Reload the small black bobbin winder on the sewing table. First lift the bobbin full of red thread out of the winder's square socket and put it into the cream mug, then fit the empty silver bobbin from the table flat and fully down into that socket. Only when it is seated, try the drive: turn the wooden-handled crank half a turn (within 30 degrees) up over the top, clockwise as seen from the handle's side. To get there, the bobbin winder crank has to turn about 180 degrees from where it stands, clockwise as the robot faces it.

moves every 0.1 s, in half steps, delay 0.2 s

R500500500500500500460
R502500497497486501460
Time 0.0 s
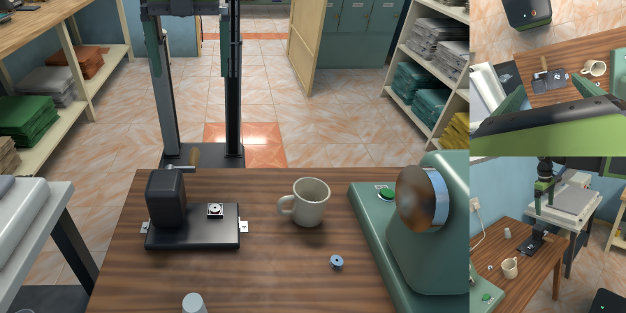C539 R482559386500600500600500502110e478492411

R504500490494462501460
R508500484491434504460
R509498477489414507469
R512498472487400510500
R512496472485394512500
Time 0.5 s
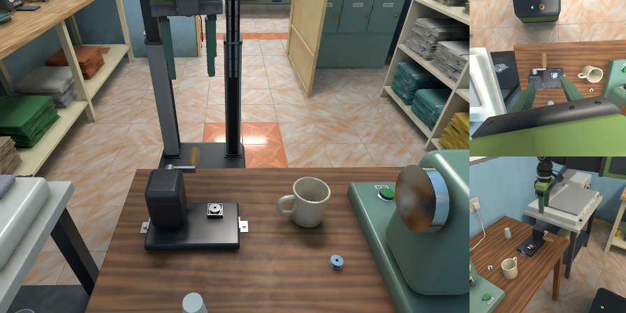C539 R483559384499600496596502527051e479492411

R512496472486392515500
R511494471487394518500
R511492471487394520500
R512492472486394522500
R512490472487394525500
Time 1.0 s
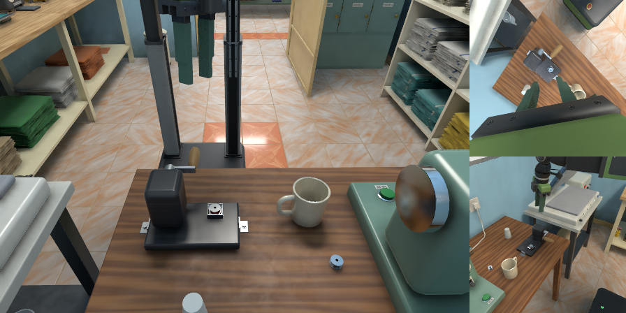C539 R486558378496599484549515586042e483492413

R512490472488394528500
R512490472488396530500
R511488471489396533500
R511488471488398535500
R512486472489398538500
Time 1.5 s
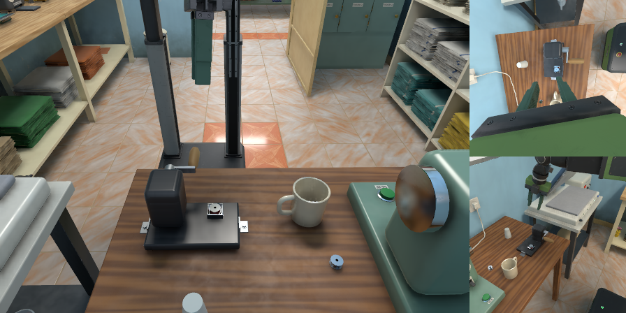C539 R488556373495596473478525594042e486492415

R512484472489398540500
R512484472490400543500
R511484474492410540500
R508488479493428534500
R506490487495452523500
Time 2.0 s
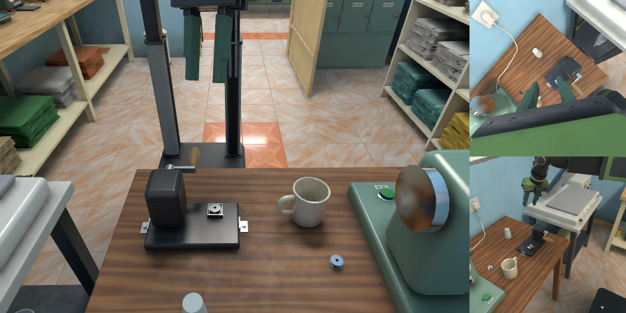C539 R491553366493591460410512542042e489492417

hold
R501498498498490503500
hold
hold
hold
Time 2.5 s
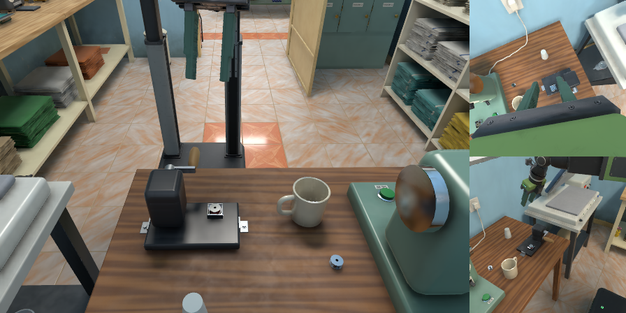C539 R492551364493589455401500515042e490492418

hold
R500506500e502506501
R500514500e502514501
R500524500e502524501
R501534498e503534499
R500544500e501544498
R500554500e502550497
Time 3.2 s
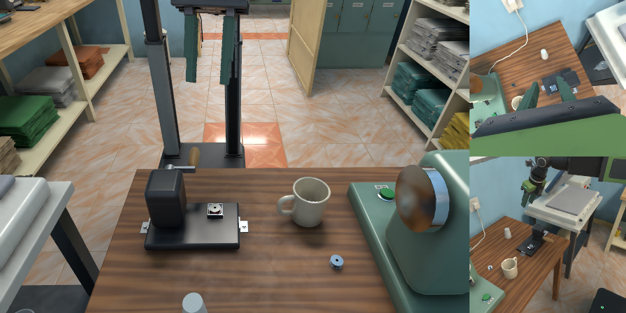C539 R492553364493589455401500515042e490494418

R500562500e500554493
R498568499e499556490
R498568499e501556491
R500568500e501556494
R500564500e501556498
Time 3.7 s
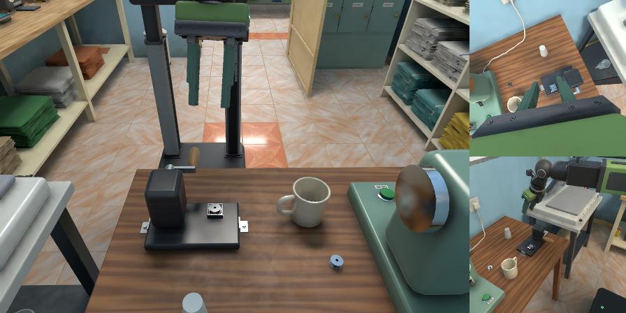C539 R492564364493590456401500515042e490504417

R500562500e503556499
R500566500e501556498
R500566500e502556497
R500566500e502556497
R500566500e501556498
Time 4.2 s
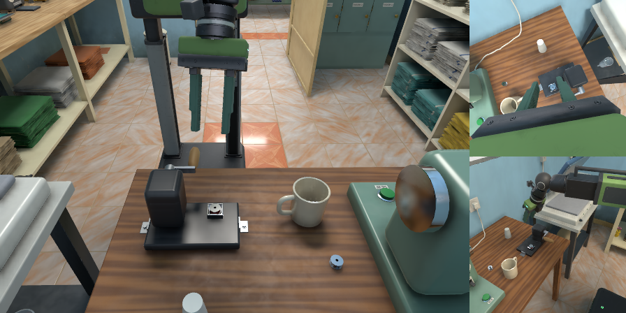C539 R492577364494590457401500515042e490517417

R500566500e501556498
R500566500e501556498
R500564500e501556498
R500564500e501556498
R500562500e503556499
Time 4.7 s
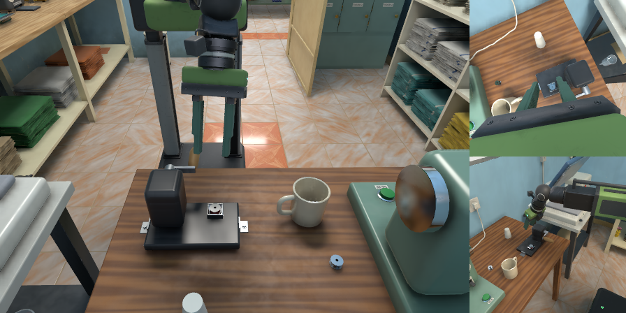C539 R492589364494590457401500515042e490529417

R500564500e501556498
R500564500e501556498
R500566500e502556497
R500564500e501556498
R500564500e501556498
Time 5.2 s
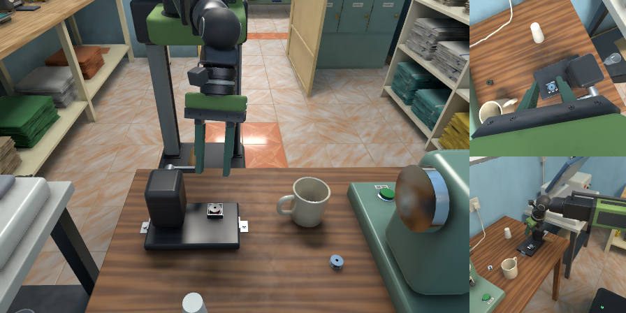C539 R492602364494590457401500515042e490542417

R500564500e501556498
R500564500e501556498
R500560500e502556501
R500552500e503556507
R500542500e503546507
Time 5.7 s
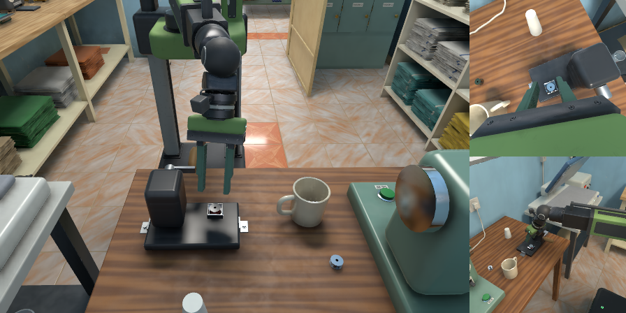C539 R492615364494590457401500515042e490554417

R500528500e502530504
R499514497e502516501
hold
hold
R500500500
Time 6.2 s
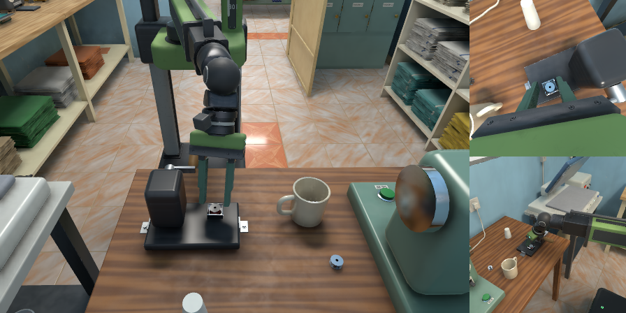C539 R492623364493589455401500515042e490563418

hold
hold
R499500502500500500489
R498500503
hold
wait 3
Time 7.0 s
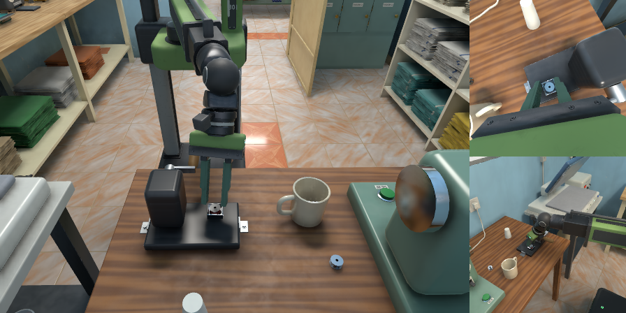C539 R492623364493589455401500515031e490563418

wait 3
R500502500
R500504500
R500506500
R500508500
R500508500
R500510500
R500510500
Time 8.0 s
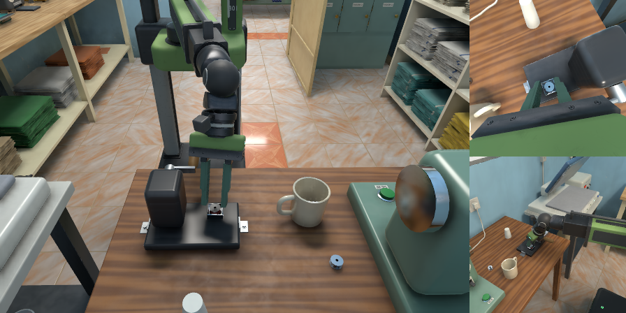C539 R492624364493589455401500515031e490564418

R500512500
R500512500
R500512500
R500512500
R500512500
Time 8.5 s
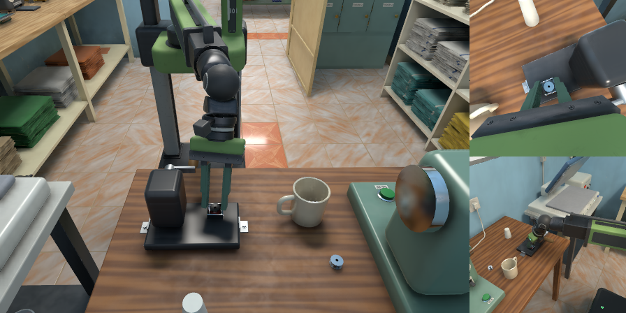C539 R492627364493589455401500515031e490567418

R500512500
R500512500
R500500500e500498500
hold
hold
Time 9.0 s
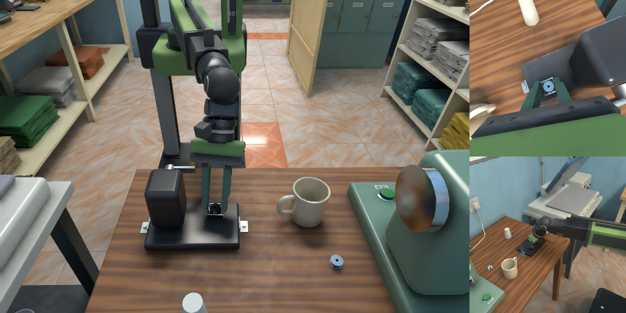C539 R492628364493588454401500515031e490569419

hold
hold
R500500500500500500469
hold
hold
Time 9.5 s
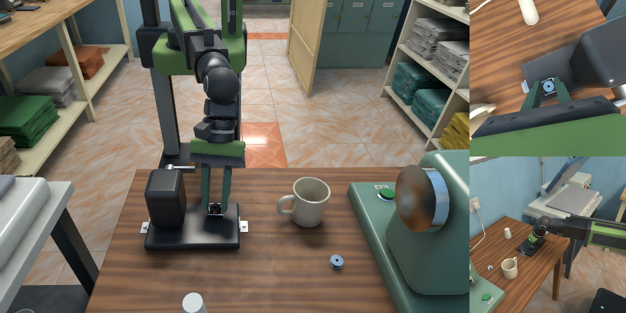C539 R492628364493589455401500515030e490568419

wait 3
R501498498
R501486498e498486499
R501470498e498470499
R500450500e501456503
R500436500e500448507
R500432500e501444510
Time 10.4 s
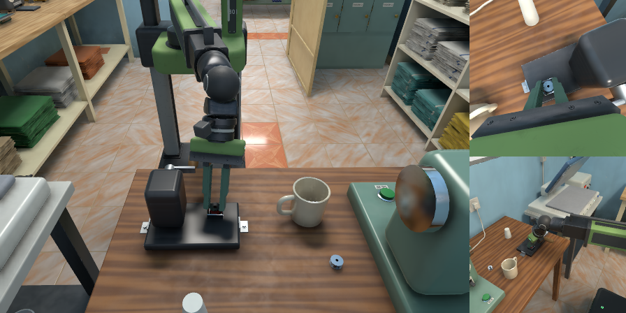C539 R492626364493589455401500515023e490566418

R500434500e500444507
R500434500e500444504
R500436500e501444503
R500436500e499444502
R500442500e499444497
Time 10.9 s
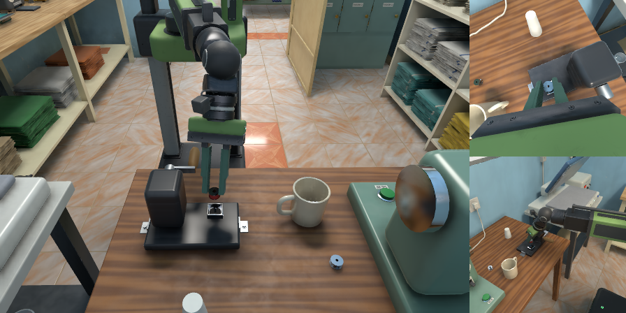C539 R492613364493588453401500515023e490554419

R500452500e498448492
R500470500e498466492
hold
hold
hold
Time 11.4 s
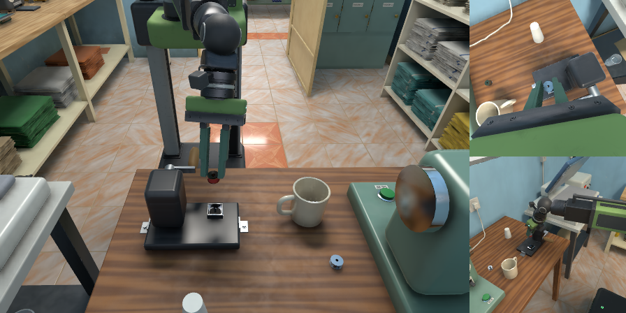C539 R492602364493589455401500515023e490543419

R525506501507494500500
R553512505513490501500
R586518506521482501500
R604522507523478500500
R615522507526476500500
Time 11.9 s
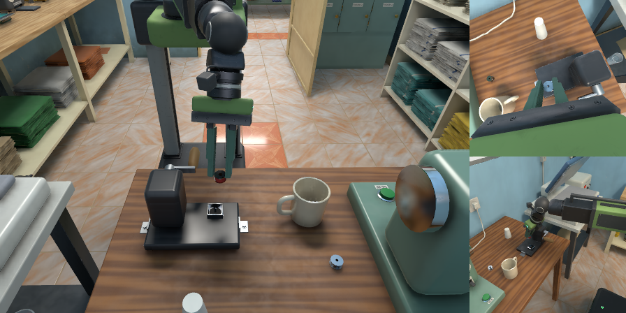C539 R497603365494591459401499511023e492542417

R619520510528474501500
R619518510528474501500
R619514510528474501500
R617512508528474501500
R617508508528474501500
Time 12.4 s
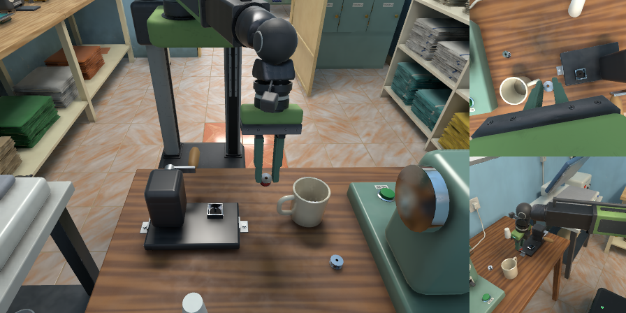C539 R522608366499597477400498493023e511543406

R599506507523476500500
R577504505517482499500
R545502504510490499500
R520500503506496499500
hold
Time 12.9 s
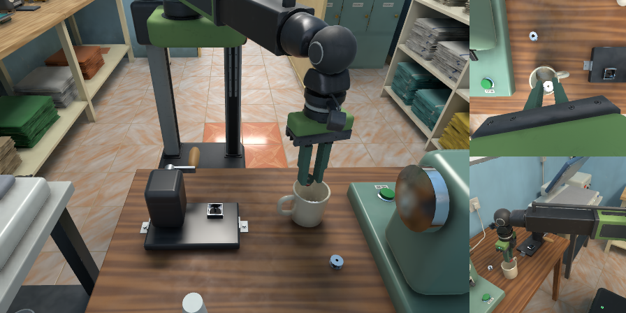C539 R543609368501600494403500476023e530543395

hold
R500500500
R500508500e500508500
R500524500e500524500
R500544500e500540500
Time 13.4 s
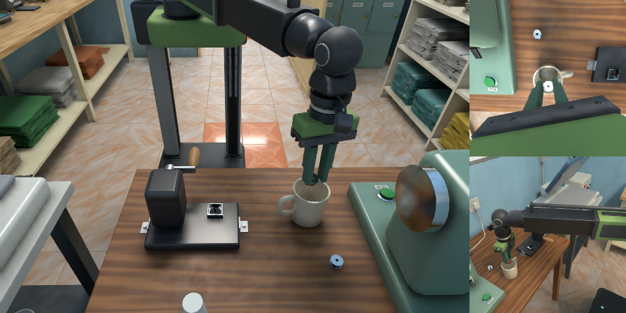C539 R544610368502600495403500475023e532543394

R500560500e501552498
R500570500e501556498
R500570500e501556498
R500568500e501556498
R500566500e500556500
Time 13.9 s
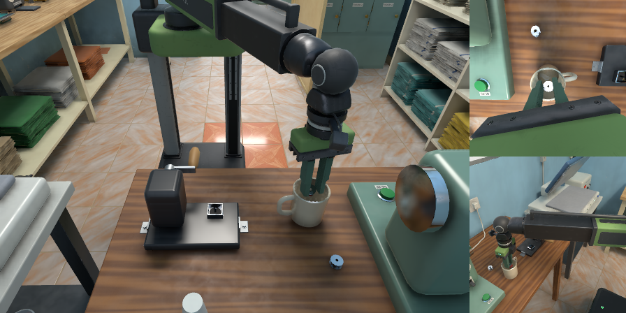C539 R544619368501600496403500475023e532551394

R500558500e500556500
R500542500e500542500
hold
hold
hold
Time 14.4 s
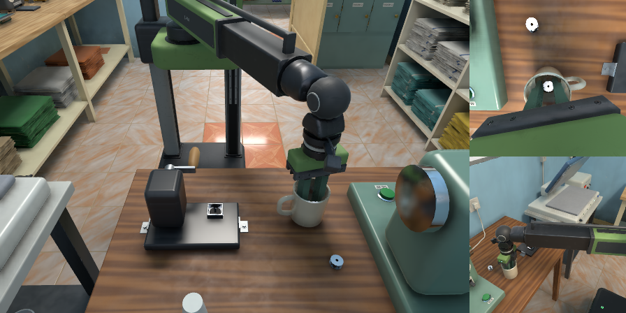C539 R545630368502600495403500475023e532563394

R499500497500500500510
R499500497500500500506
hold
R500500500
hold
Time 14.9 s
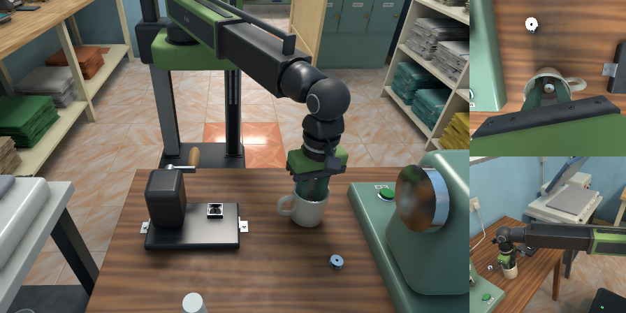C539 R544631368502600495403500475029e532564393

hold
R500496500
R500482500e500484500
R500464500e500466500
R500446500e499452502
R500436500e499446502
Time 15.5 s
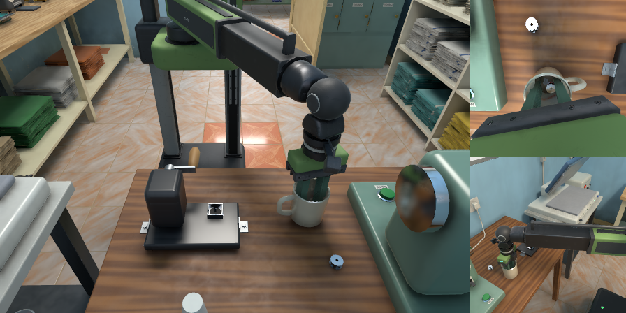C539 R544630368502600495403500475029e532563394

R500432500e499444502
R500436500e499444502
R500446500e500446500
hold
R500484500
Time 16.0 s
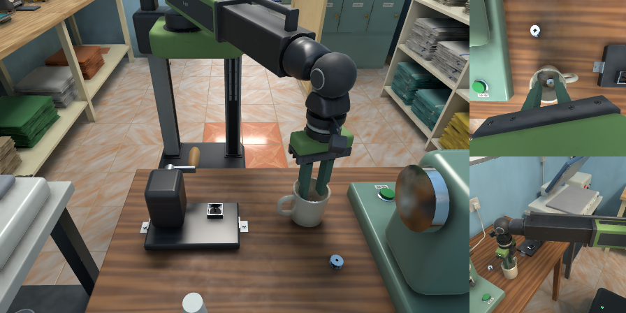C539 R544618368502600495403500475029e532551394

hold
hold
R507498474490500496505
R516496444480500495500
R526490412469500493500
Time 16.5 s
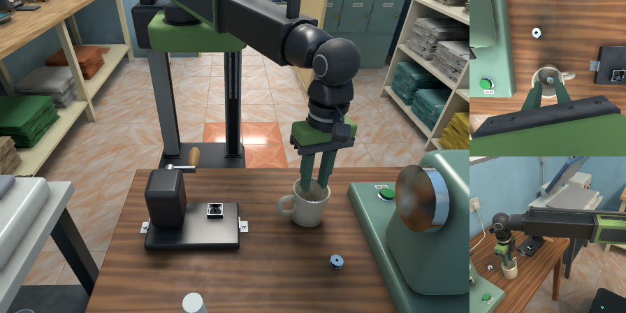C539 R545614368502600495403500475029e532547394

R530484394463500491500
R535476383458500488500
R535470383458498488500
R530470398462498489500
R523472420469498493500
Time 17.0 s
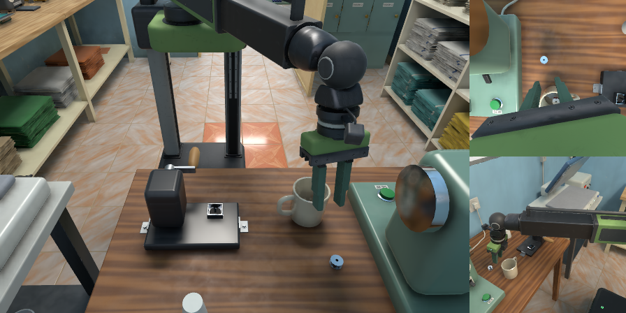C539 R550612351507597475403500475034e534547390

R513480452
hold
hold
R501498498498500499500
hold
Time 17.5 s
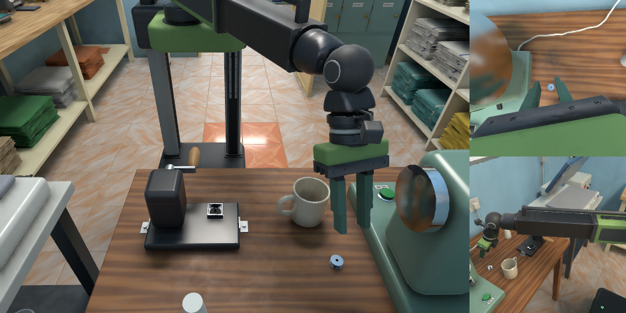C539 R554607335512590457403500474034e535547386

hold
R500504500
R500516500e499516502
R500534500e500534500
R500552500e501546498
R500566500e502554492
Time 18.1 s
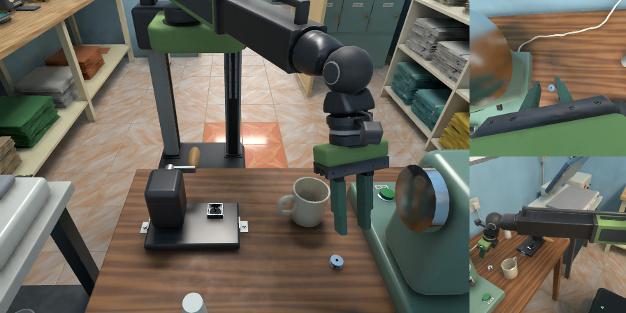C539 R554608335512589456403500474034e535548387

R500568500e502556492
R500568500e501556494
R500566500e500556496
R500564500e501556498
R500558500e498556503
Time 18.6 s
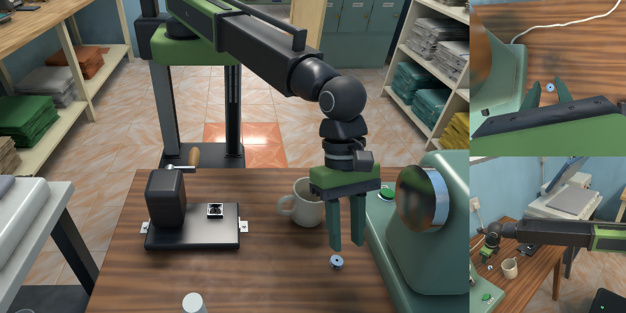C539 R554621335512590458403500474034e535559386

R500544500e498550508
hold
hold
hold
R500500500
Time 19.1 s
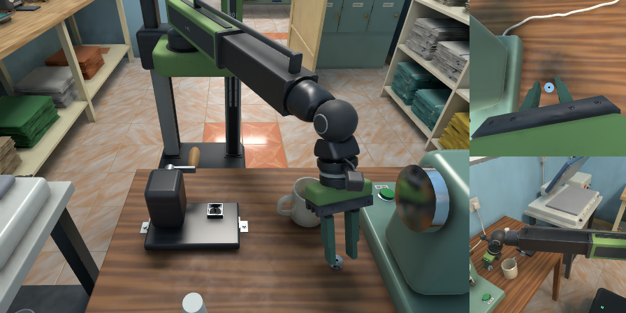C539 R554630335512589456403500474034e535570387

R500506500e500506500
R500516500e500516500
R500524500e500524500
R500524500e500524500
R500514500
hold
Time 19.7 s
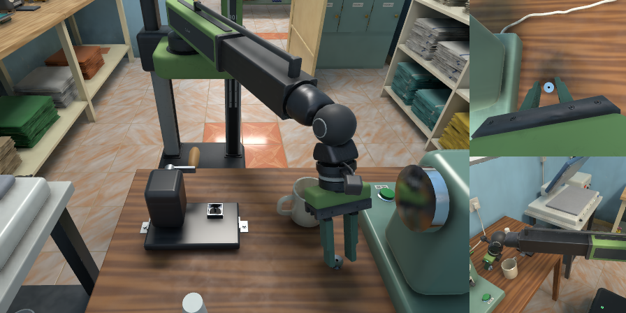C539 R554633335512589456403500474034e535572387

hold
hold
R500498500500500500466
hold
hold
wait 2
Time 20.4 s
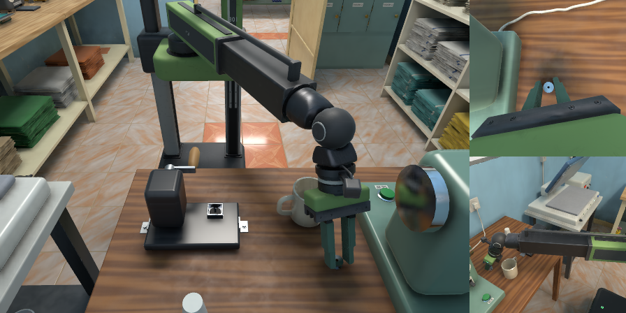C539 R554634335512589456403500474024e535574387

hold
R500494500
R500482500e500482500
R500464500e500466500
R500452500e500452500
R500448500e500448500
R500456500e500456500
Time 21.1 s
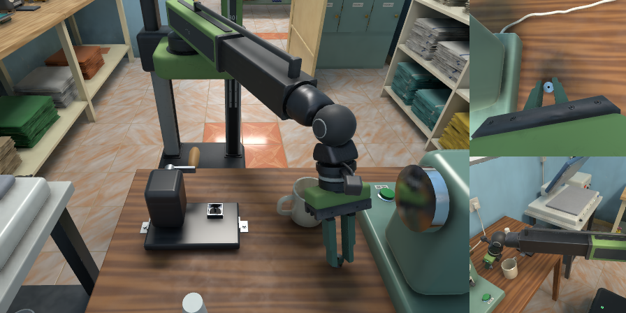C539 R554631335512589456403500474023e535572387

R500474500e500474500
hold
hold
hold
R480492509494500499500
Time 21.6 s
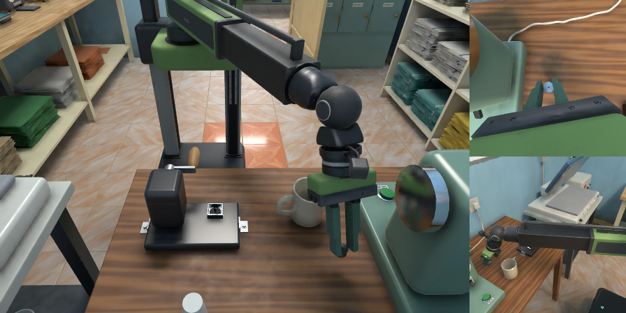C539 R554623335512589456403500474023e535564387

R455482519485502498500
R422478534482504498500
R399482546486506501500
R385488554490510501500
R378492557494512501500
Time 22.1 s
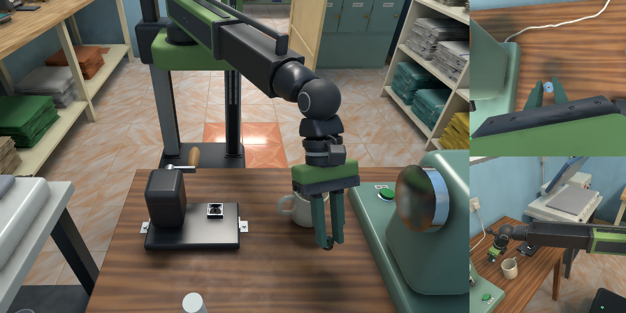C539 R546621339512585450403499475023e529564394

R376496557497512501500
R374500556499514502500
R377502556502514501500
R377506556504516500500
R376510557509518501500
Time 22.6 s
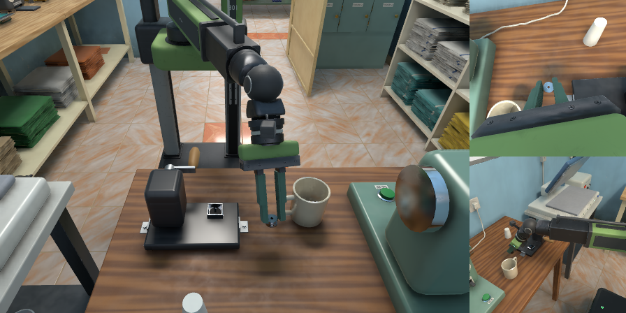C539 R519620351508583445401498484023e507564410

R381514556512518500500
R405518545514516499500
R433518532517514499500
R465514516
R485508505507504500500
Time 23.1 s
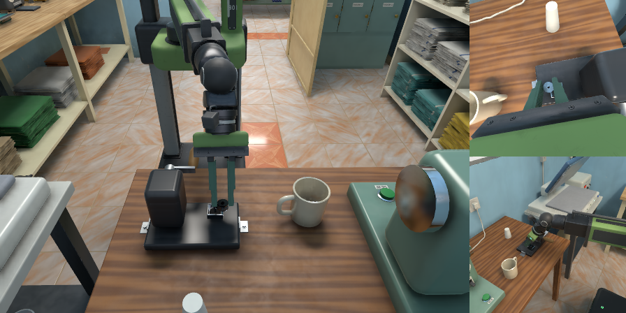C539 R495622363502587451400500495023e488564420

hold
hold
R500500500
hold
hold
R500502500
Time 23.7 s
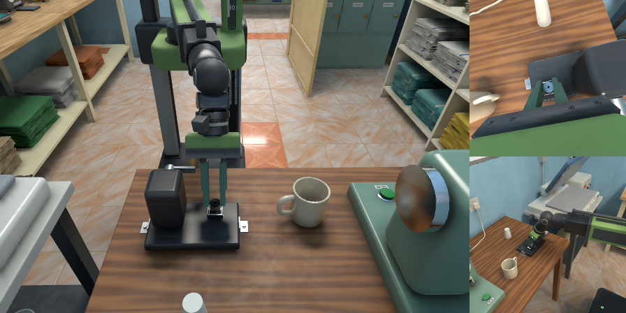C539 R492623364501589455400500498023e486564419

hold
R500504500
R500506500
R500508500
R500510500
R500510500
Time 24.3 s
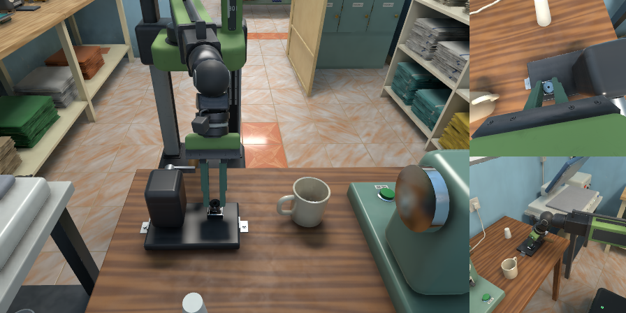C539 R492624364501589455400500498023e485564419

R500512500
R500512500
R500512500
R501512498
R501512498
